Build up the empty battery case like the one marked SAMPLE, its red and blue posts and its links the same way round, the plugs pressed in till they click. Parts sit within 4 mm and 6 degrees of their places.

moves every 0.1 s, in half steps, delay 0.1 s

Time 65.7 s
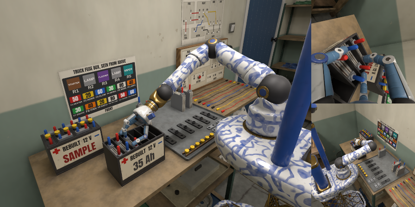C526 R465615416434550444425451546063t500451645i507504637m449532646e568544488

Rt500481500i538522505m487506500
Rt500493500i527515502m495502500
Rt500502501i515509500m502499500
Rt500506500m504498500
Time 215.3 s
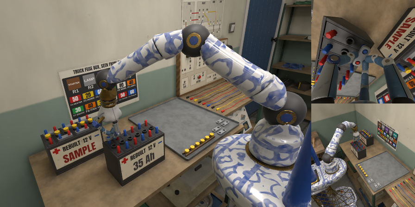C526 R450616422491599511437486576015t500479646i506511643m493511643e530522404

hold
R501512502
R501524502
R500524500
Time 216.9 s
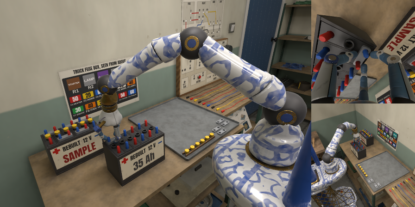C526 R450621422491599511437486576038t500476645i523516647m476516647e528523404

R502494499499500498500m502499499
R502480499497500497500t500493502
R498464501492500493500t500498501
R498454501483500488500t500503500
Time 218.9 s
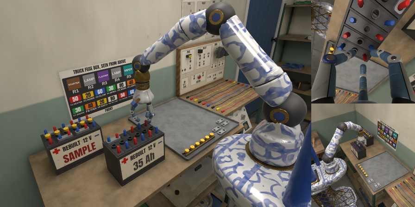C526 R487611445500600500436499577043t500471647i525514647m475515646e552507416

R590506556
R588512556
R588522556
R587530555
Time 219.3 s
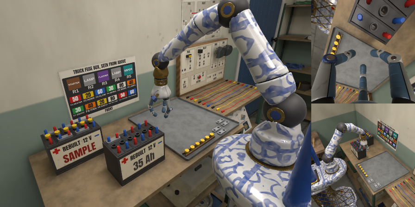C526 R507612457500600500436500577043t500471647i525514647m475515646e562503419

R584534554e537504532
R585538555
R582540555
R583540552
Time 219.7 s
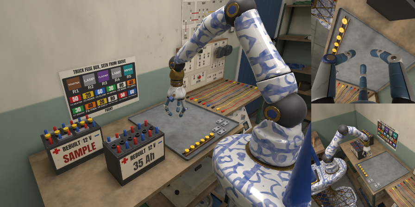C526 R526620469500600500436500577043t500471647i525514647m475515646e570504426

R584538554
R584538554503500501500
R584538554
R582538553
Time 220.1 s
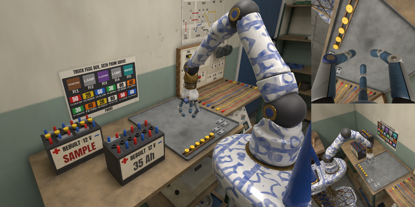C526 R542627479500600500436500577043t500471647i525514647m475515646e577507434

R582538555
R584540554
R584538554
R584538554
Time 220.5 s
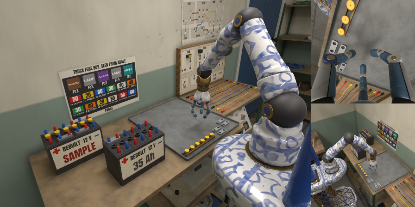C526 R562637492500600500436500577043t500471647i525514647m475515646e585514443

R586540553
R583540552
R584538554
R575534549
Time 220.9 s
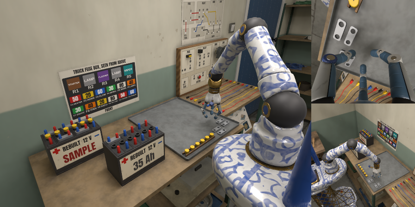C526 R578645502500600500436500577043t500471647i525514647m475515646e595523451

R560528540
R540518524
R516508510
hold
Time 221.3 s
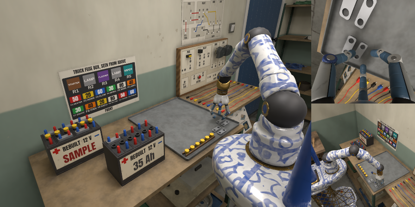C526 R594652512500600500436500577043t500471647i525514647m475515646e602532455

hold
hold
R499498498500482500500t500505500i495498500m504498500
R499498498500464500500
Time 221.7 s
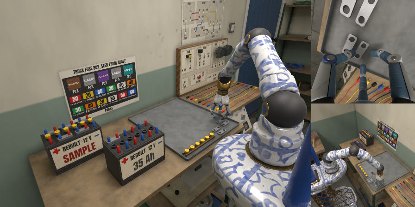C526 R594652512500600500436500577043t500471647i525514647m475515646e602532455

R499500498502450499500t500505500i495497500m504498500
R497500499502440499500t500501500i498499499m500499500
R497498499500434500500t500505498i493496497m506496498
R499498498500434500500t500501500i499500500m501499500
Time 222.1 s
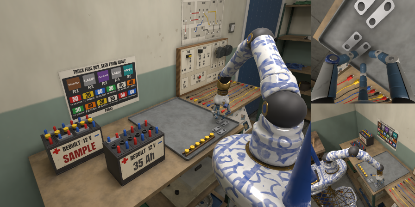C526 R594652512500600501413500549033t500476646i521512647m479513646e605532455

R498498496500434500500t500503499i496497499m504498499
R497498497500436500500t500507497i491495496m509495496
R497498499500448500500t500499501i502501501m500500501
R500500500502460499500e517506499
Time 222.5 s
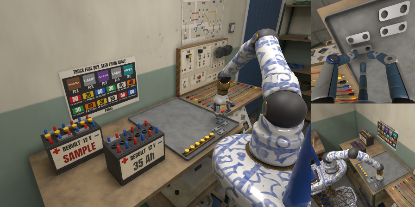C526 R593652511500600500400500501023t500480645i516509645m483510645e610533455

R500500500502478499500m495503503
R500500500500494500500
hold
hold
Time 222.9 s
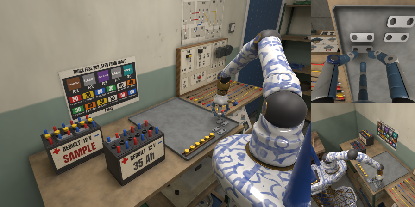C526 R593652512500600501402500482029t500477647i519511647m481511647e612534455

R503516501
R505532502
R505532502498500501500
R501522502
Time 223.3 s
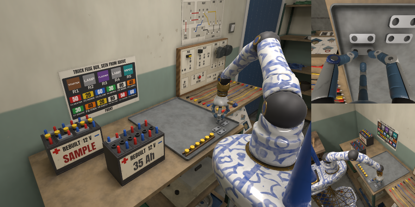C526 R594655512500600500402500483029t500477647i520511647m481511647e612536456

R494510507
R492504510
R489502514
R488500512
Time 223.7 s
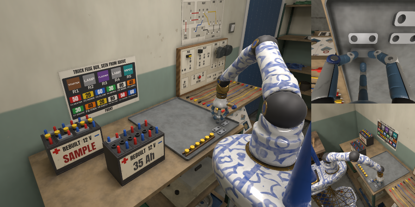C526 R593658513500600500402500483028t500478646i519511646m481511647e612539457

R493498508
R497496503
R500486500i501501500
R500480500
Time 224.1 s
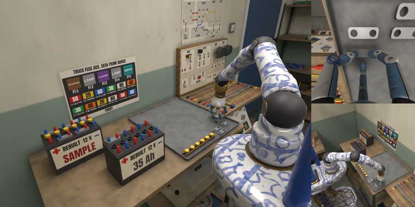C526 R592658515500600500402500483029t500477647i519511647m481511647e610540458

R500484500
hold
Ri499500500
hold
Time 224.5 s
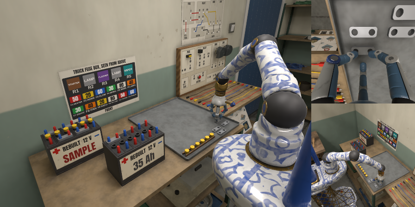C526 R592655515500600500402500483030t500477647i520512647m481511647e611538457

R500500500500504500500t500498500i502501500m497502500
R500498500500518500500t500494500i505503500m494503500
R501496497500534500500t500494500
R501494497500550500500i504502500m496502500
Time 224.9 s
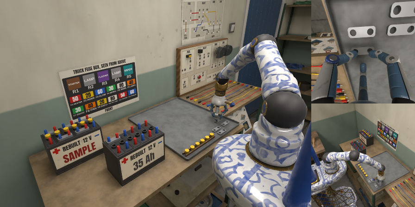C526 R592655515500600500400500492036t500474647i522513647m478513647e610538457

R501492497500562500500
R500494496500564500500
R502494495499564498500
R501492497500564500500
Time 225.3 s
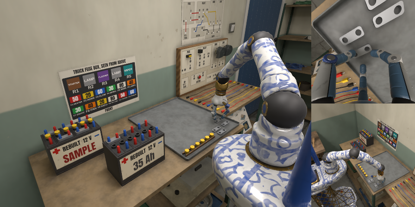C526 R592654514500600500405500531042t500471647i525514647m475514647e606535456

R502492499500564500500
R501494497498554501500
R501496497500540500500
R501498497500520500500
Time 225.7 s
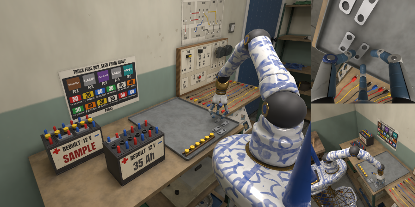C526 R592652514500600500429500570042t500471647i525514647m475514647e602533456

R502498499500506500500
hold
hold
R500516500498498501500
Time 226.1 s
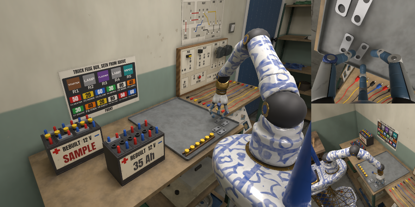C526 R592652513500600501436499577042t500471647i525514647m475514647e601532456

R501532502
R501536502
R500528500
R499514498
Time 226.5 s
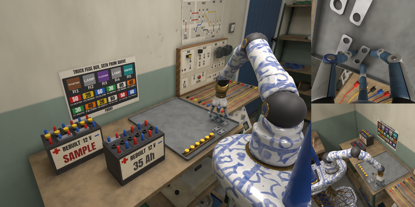C526 R593658514500600500435500576042t500471647i525514647m475514647e601536458

R500506500
R500502500499500498500
hold
hold
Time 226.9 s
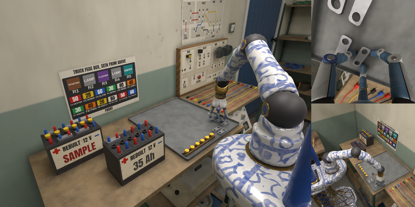C526 R593659514501600500435501576042t500471647i525514647m475514646e601538458

Rt500503500i498499500m502499500
Rt500509500i493496500m507496500
Rt500512500i490494500m510494500
Rt500512500i490494500m510494500
Rt500499500i489493500m499500500
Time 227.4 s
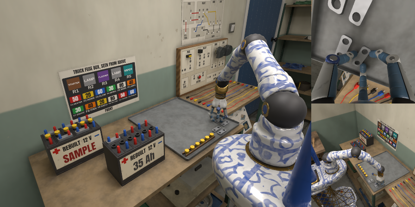C526 R593659514501600500436501576032t500476647i521512647m479512647e601538458

Rt500506497i495496497m504496497
Rt500512494i489492492m512491493
Rt500520491i484489488m519488489
Rt500520491i484488489m518488489
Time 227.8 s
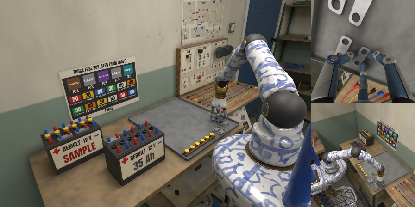C526 R592659514501600499435501576026t500477647i515511646m483511646e601538458

hold
Ri493489494m506489495
R500500500i494488495m505489496
R500494500
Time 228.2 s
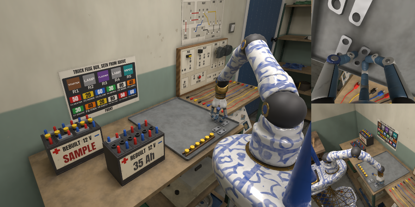C526 R593659514500600500436501576016t500477647i507510642m493510642e601538458

R500486500m504488496
R500480500
R500474500i495487494m504487495
R499464498i492489493m508489493
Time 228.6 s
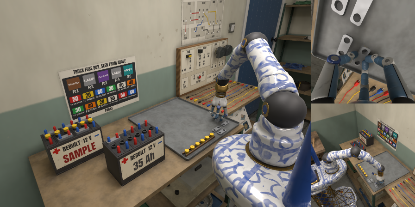C526 R593657514501600500435501576015t500478647i506510643m493510643e601536457

R493450494
R483440486
R458440466501500502500
R435448446e478440462
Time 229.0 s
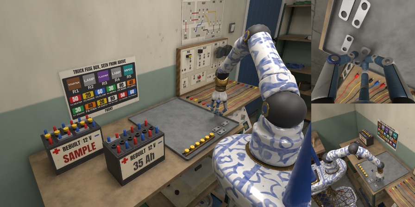C526 R590645511500600500435500576015t500478647i506511643m493511643e600528454

R424456436
R423462432
R421464433501500502500
R420464431
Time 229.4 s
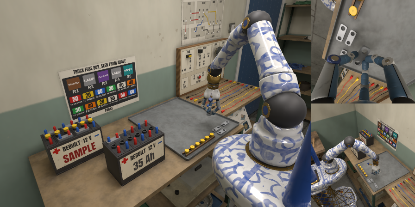C526 R573636498500600501435499576015t500478647i506511643m493511643e593516445

R421464433
R422464435
R421464433501500502500
R421464433
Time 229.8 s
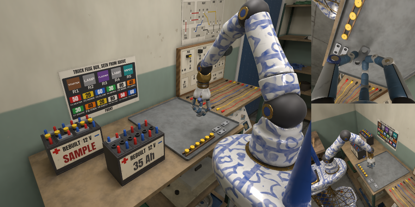C526 R556628483499600502436497576015t500478647i506511643m493511643e585507435

R421464433
R421466433499500503500
R421464433
R421464433501500502500
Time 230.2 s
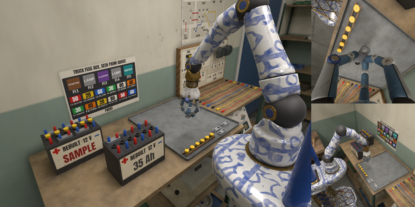C526 R538620469497600504436496577015t500478647i506511643m493511643e577500424

R422464435
R421466433
R421470433501500502500
R416474433
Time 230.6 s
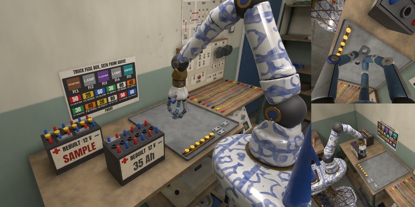C526 R521613454497600505436494577015t500478647i506511643m493511643e572497415

R417480430
R417488430501500502500
R417496430
R416500428501500502500
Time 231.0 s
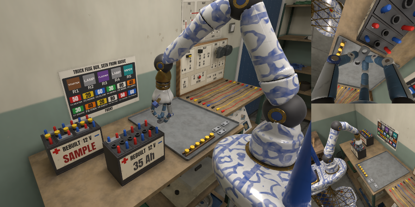C526 R505609441496600506436493577015t500478647i506511643m493511643e565497409

R417504430501500502500e455518492
R417504430502500504500
R417504430
R421504433
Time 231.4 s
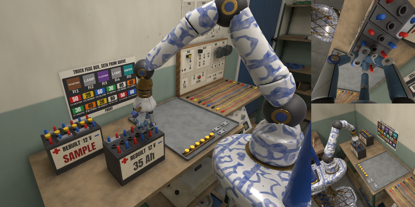C526 R484610424495600507436491577015t500478647i506511643m493511643e554501406

R432504443501500502500
R449502455
R473500475
hold
